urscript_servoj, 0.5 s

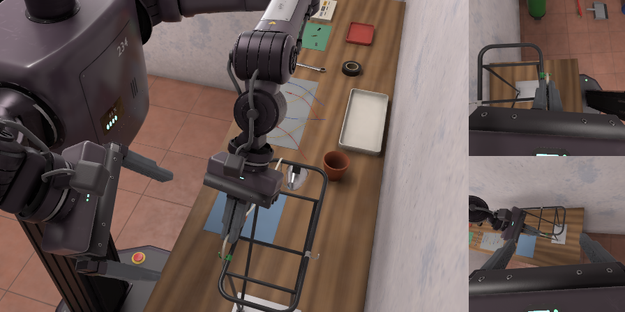R joints 80 115 -24 144 -66 45 -36, 329 -257 492, 54 42 -73, 23 -91 -34, 110. L joints 94 17 -82 107 -68 10 -94, 378 -129 313, -7 -50 -87, -99 13 0, 2. Torso joints 752. Camera 522 -532 948, -22 65 -73, 95 32 0
servoj([1.3982, 2.0065, -0.4213, 2.5089, -1.1454, 0.7886, -0.6220]) # right
rq_move(0) # right
servoj([1.6453, 0.3022, -1.4257, 1.8617, -1.1839, 0.1715, -1.6386]) # left
rq_move(250) # left
set_torso([0.752])

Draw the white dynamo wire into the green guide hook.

servoj([1.6597, 0.2822, -1.4493, 1.8525, -1.2160, 0.1663, -1.6349]) # left
rq_move(247) # left
